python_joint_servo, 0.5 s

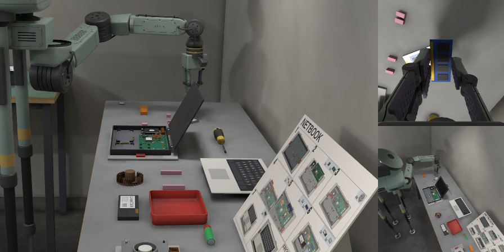R joints -73 110 91 86 -109 -90 -124, 721 268 108, 1 1 -100, 93 36 1, 29. Torso joints 598. Base. Camera 486 -1881 592, 10 96 -28, 99 -9 4
arm.servo_j([-1.271, 1.920, 1.591, 1.495, -1.910, -1.566, -2.163])
arm.gripper.move(0.029)
torso.move(0.598)
base.move(0.000, 0.000, 0.000)

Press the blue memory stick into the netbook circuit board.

arm.servo_j([-1.386, 1.912, 1.416, 1.825, -1.941, -1.624, -1.650])
arm.gripper.move(0.023)
